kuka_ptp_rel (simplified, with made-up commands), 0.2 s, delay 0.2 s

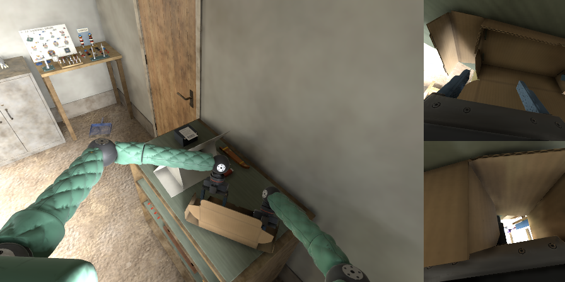R joints 74 26 -104 70 110 -104 -145, 746 -162 44, -72 -13 -68, 18 -98 0, 2. L joints 74 34 -91 90 101 -89 -115, 737 91 130, -43 -12 -90, 18 -98 4, 97. Torso joints 898. Base. Camera 167 -212 1135, 64 36 -68, 53 -85 4

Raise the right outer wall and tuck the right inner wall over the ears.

R: PTP_REL {A1 0.04, A2 0.00, A3 0.02, A4 0.00, A5 0.03, A6 -0.06, A7 0.01}
R: GRIP(0.0)
L: PTP_REL {A1 -1.73, A2 3.95, A3 0.50, A4 2.43, A5 0.65, A6 2.30, A7 -3.34}
L: GRIP(99.6)
SET_torso({t1 -1.0})
